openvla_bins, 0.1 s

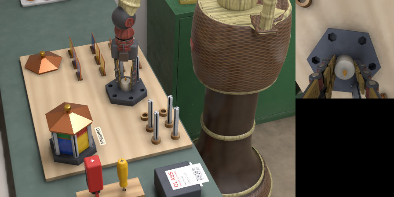R -83 -62 1836, 0 76 65, -100 -3 3, 36. Base. Camera 2111, 0 -76 -65

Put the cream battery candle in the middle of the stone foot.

128 128 128 128 128 128 89 128 128 128
